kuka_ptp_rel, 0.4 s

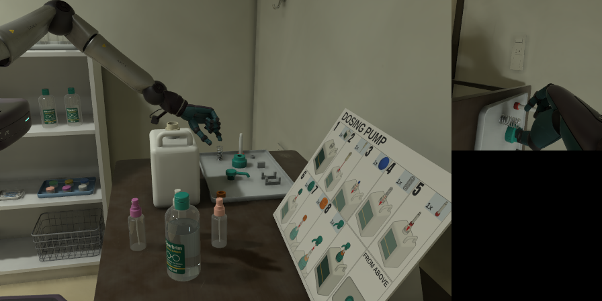R joints -65 73 -47 86 20 -8 -21, 656 268 67, 54 -51 -67, 69 73 0, 22, tips 15 21 124, 15 72 125, 7 44 74, -10 40 66, -21 39 60. Torso joints 669. Base. Camera 597 -959 475, 7 94 -34, 100 -8 1

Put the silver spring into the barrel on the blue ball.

PTP_REL {A1 0.67, A2 0.56, A3 0.33, A4 -0.46, A5 -0.04, A6 -0.40, A7 0.00}
GRIP(21.6)
